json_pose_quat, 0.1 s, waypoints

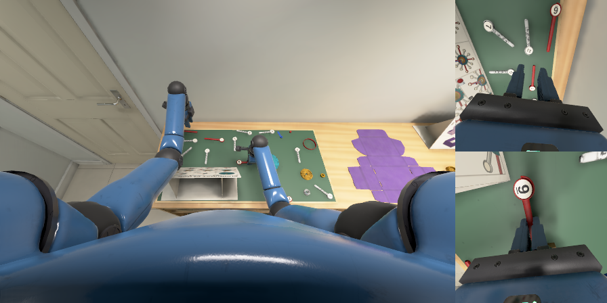R 466 -129 44, 1 7 -100, 100 0 1, 10. L 643 222 190, 0 0 -100, 97 -23 0, 28. Base. Head 0 62. Camera 94 4 870, 47 0 -88, 0 -100 0
{"right": {"position": [0.466, -0.129, 0.044], "rotation": [0.023, -0.707, -0.707, -0.027], "gripper": 0.010}, "left": {"position": [0.643, 0.222, 0.190], "rotation": [0.001, 0.784, 0.621, -0.002], "gripper": 0.028}, "base": [0.000, 0.000, 0.000], "head": [0.000, 1.079]}

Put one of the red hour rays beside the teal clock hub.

{"right": {"position": [0.466, -0.153, 0.042], "rotation": [0.016, -0.707, -0.706, -0.020], "gripper": 0.000}, "left": {"position": [0.643, 0.220, 0.190], "rotation": [0.000, 0.784, 0.621, -0.001]}, "head": [-0.011, 1.077]}
